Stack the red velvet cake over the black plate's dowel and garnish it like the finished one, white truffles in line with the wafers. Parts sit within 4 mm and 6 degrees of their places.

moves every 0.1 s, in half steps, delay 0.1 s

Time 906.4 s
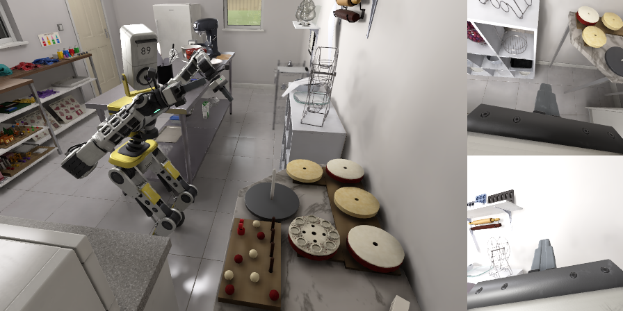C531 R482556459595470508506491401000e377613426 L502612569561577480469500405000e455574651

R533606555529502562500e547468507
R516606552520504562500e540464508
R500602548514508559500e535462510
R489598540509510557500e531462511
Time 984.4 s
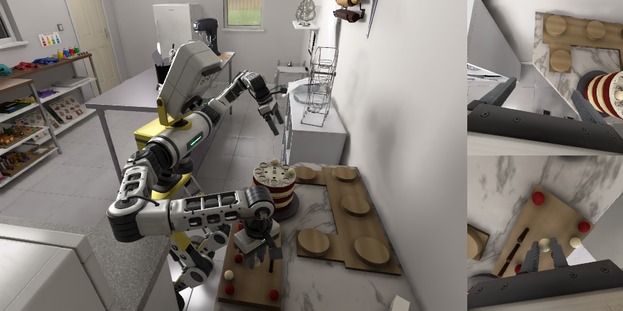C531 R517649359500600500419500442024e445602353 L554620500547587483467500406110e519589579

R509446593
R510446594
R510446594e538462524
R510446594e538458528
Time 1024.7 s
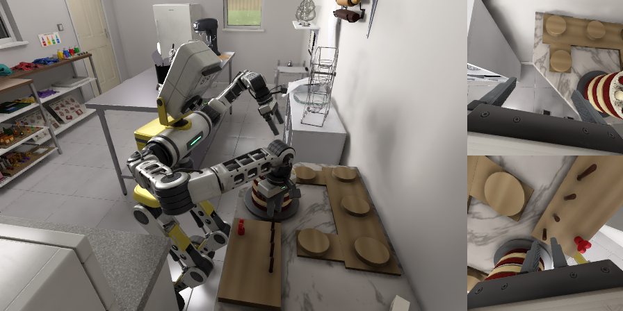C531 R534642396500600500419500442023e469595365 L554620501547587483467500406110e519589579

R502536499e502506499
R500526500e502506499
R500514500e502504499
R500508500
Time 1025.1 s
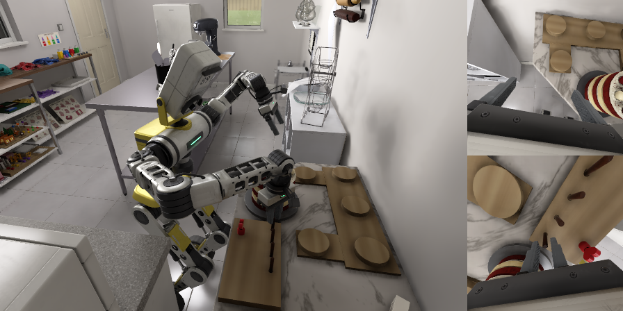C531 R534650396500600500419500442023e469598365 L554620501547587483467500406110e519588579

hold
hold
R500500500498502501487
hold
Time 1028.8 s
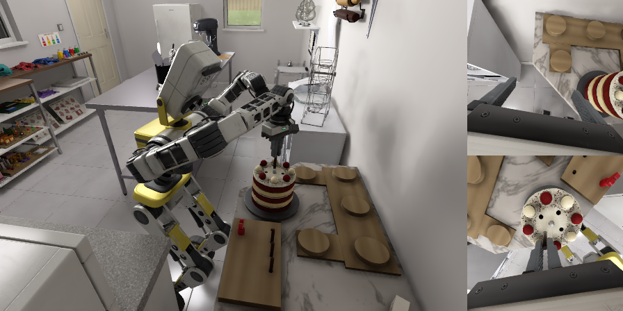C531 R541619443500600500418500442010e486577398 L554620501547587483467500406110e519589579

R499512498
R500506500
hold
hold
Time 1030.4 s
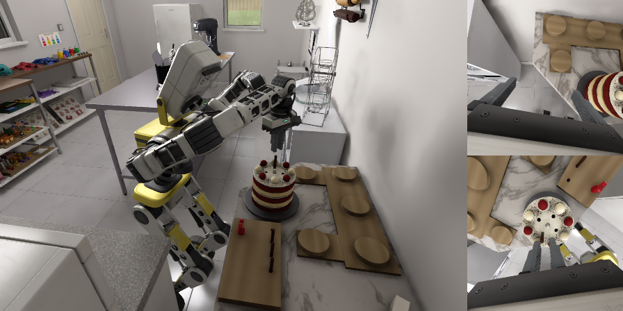C531 R540608437500600500418500442018e484574398 L554620501547587483467500406110e519589579

R485522399e465516427
R487544402e467526426
R487560410e469534430
R488566414e468536435
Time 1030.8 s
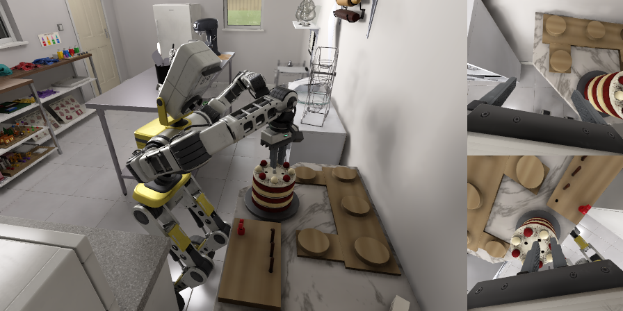C531 R536616414500600500418500442022e475578380 L554620501547587483467500406110e519589579

R489570416e467538443
R489570416e466538448
R487570417
R488568418
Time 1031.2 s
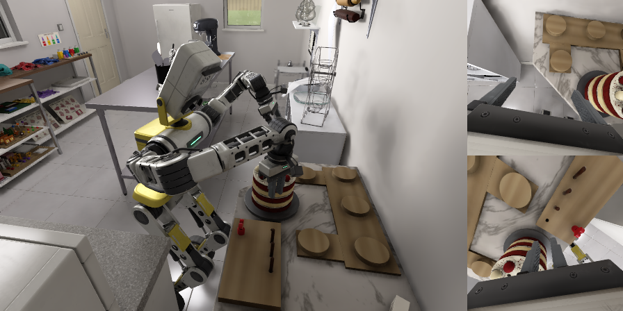C531 R534631396500600500418500442022e468587368 L554620501547587483467500406110e519589579

R490562426
R491550440
R495528465
hold
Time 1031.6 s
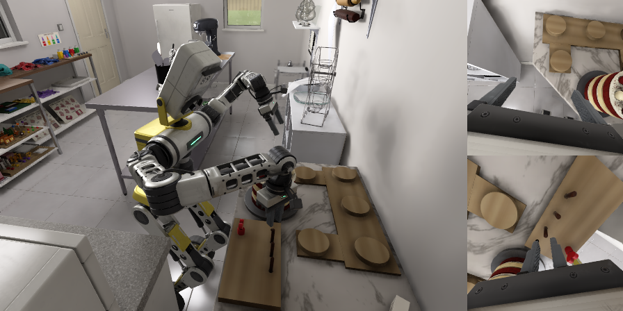C531 R532641383500600500418500442022e464593363 L554620501547587483467500406110e519589579

R500500500
R500500500
R500502500
R501516502
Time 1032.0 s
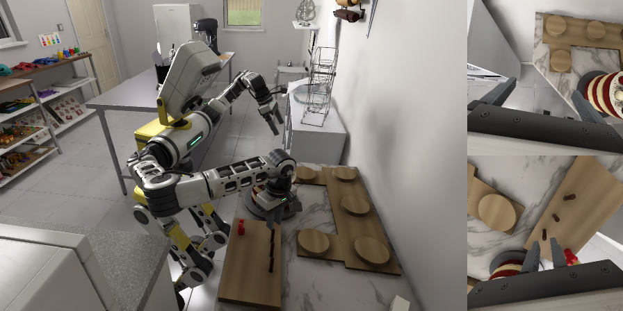C531 R532641383500600500418500442022e463594362 L554620501547587483467500406110e519589579

R502532503e502506499
R501538502
R501534502
R500526500
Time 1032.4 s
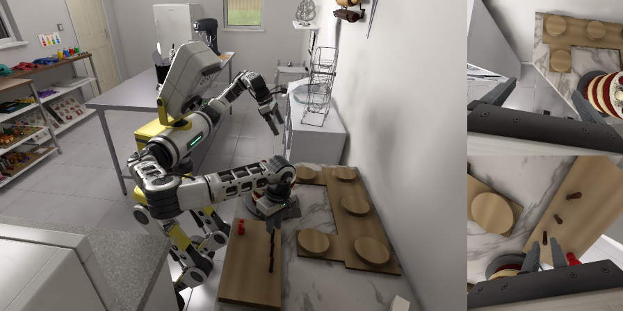C531 R532649383500600500418500442022e463596362 L554620501547587483467500406110e519589579

R500516500
hold
R500502500
R500500500500498500488
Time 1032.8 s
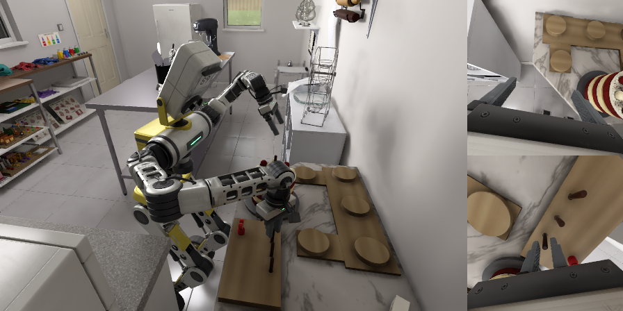C531 R532651383500600500418500442022e463597362 L554620501547587483467500406110e519589579

hold
hold
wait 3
R500476500
R500452504
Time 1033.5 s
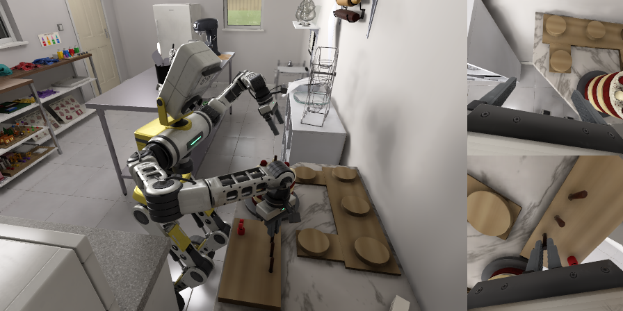C531 R532651383500600500419500442010e463596362 L554620501547587483467500406110e519589579

R507432524
R513424544e521462527
R517416555e526456536
R516412558e528454542
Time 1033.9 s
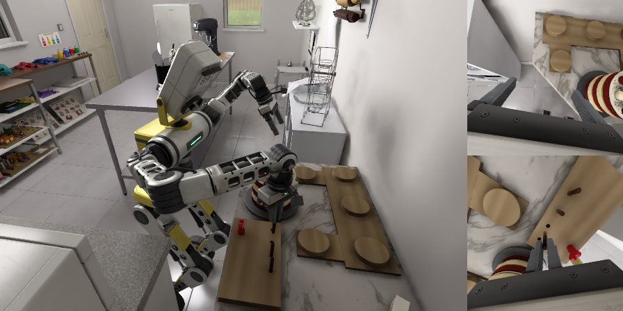C531 R533638388500600500419500442010e466591365 L554620500547587483467500406110e519589579

R516412558e528456546
R517414560e528458551
R519420566e533460557
R520430575e534464564
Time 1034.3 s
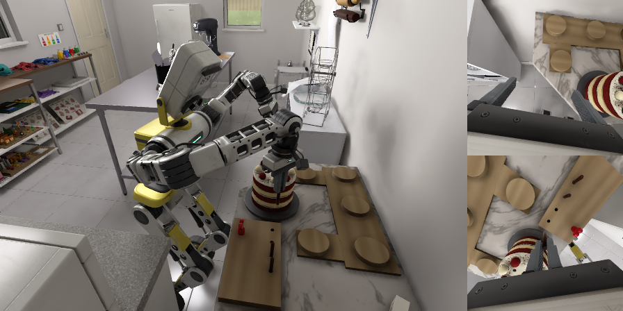C531 R538617402500600500419500442010e474579378 L554620501547587483467500406110e519588579

R524450586e537472569
R527470594e541482571
R529494597e540492569
R527512594e537500564
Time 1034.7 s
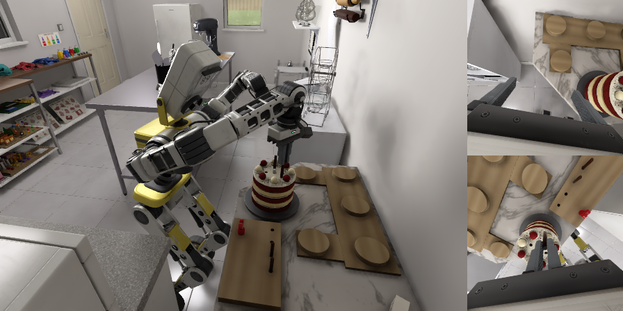C531 R543607421500600500419500442010e483575393 L554620501547587483467500406110e519588579

R521534569
R512546539502502499500
R504534514
hold
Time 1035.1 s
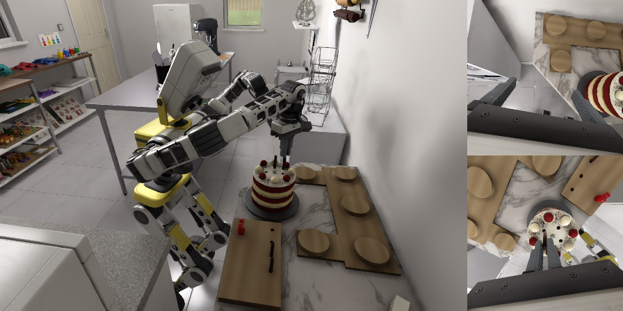C531 R547614434500600500418500442010e487578398 L554620501547587483467500406110e519588579

R500500500
hold
hold
R500506500
R499512498
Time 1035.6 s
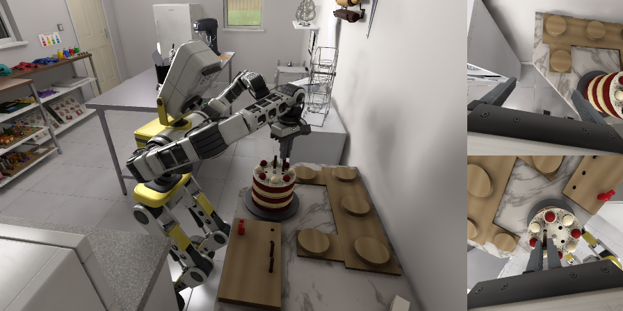C531 R547615434500600500418500442010e487578398 L554620501547587483467500406110e519588579

R501516497
R502516499
R500520500
R500522500
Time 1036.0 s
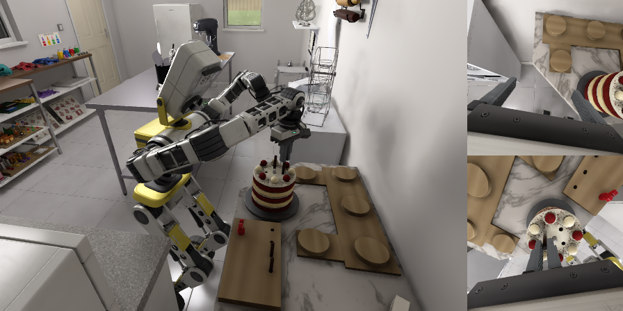C531 R547618434500600500418500442010e487579397 L554620501547587483467500406110e519588579

R500518500
R500512500
R500506500
hold
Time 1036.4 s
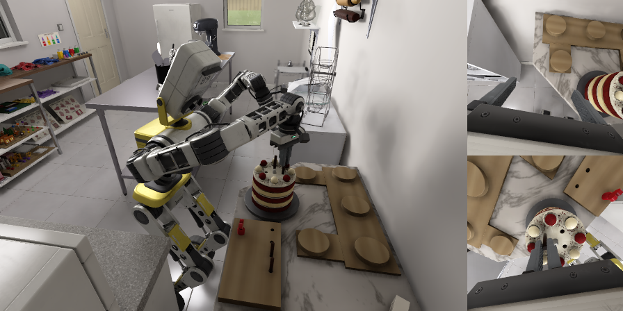C531 R547622434500600500418500442010e487581395 L554620501547587483467500406110e519588579

hold
R500500500500500500508
hold
hold
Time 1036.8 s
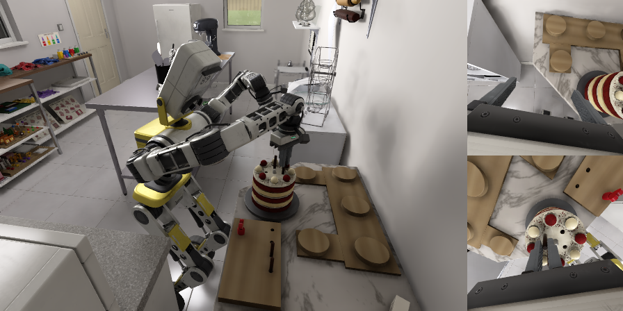C531 R547622434500600500418500442018e487581395 L554620501547587483467500406110e519588579

hold
R500496500
R500482500
R499462498e495480515
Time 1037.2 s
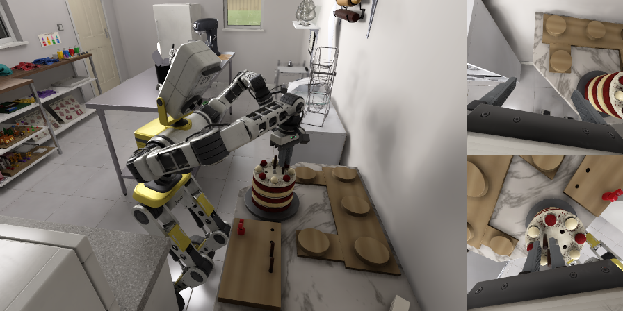C531 R547621434500600500418500442018e487581395 L554620501547587483467500406110e519588579

R494440487e488472514
R491430470e485472507
R485448441e478482479
R480476416500500500504e470494450
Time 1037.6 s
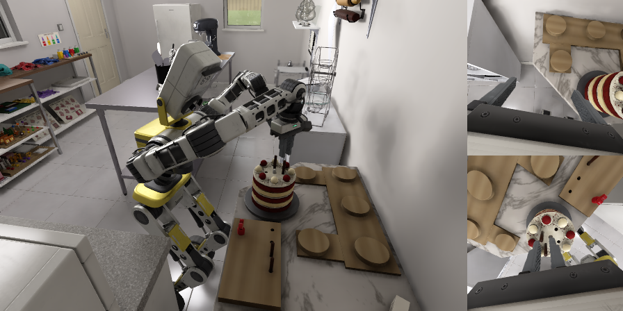C531 R545609430500600500418500442018e485576397 L554620501547587483467500406110e519589579

R475506405e467508434
R476528407e463516431
R478544413
R479554419498500501500
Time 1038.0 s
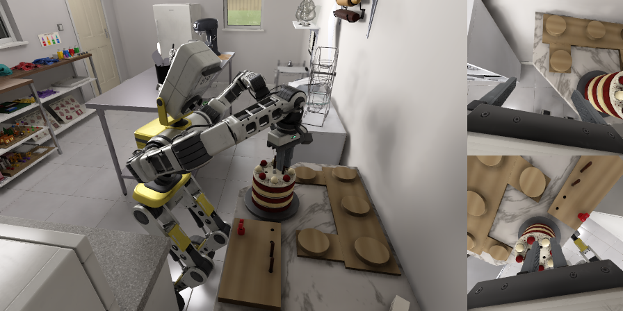C531 R540612407500600500418500442022e476578381 L554620501547587483467500406110e519589579

R480558421
R481560423
R479562424e461530451
R479562424
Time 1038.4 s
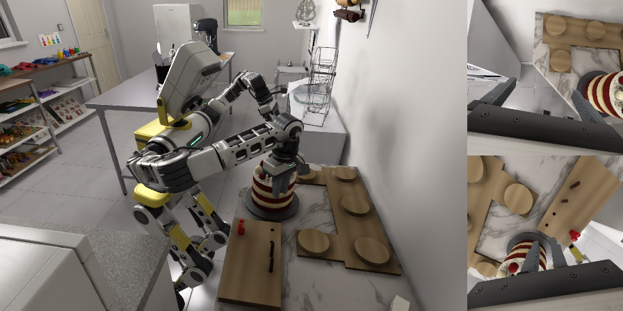C531 R535626391500600500418500442022e468586369 L554620501547587483467500406110e519589579

R481560423
R482560424
R483552433
R484542447
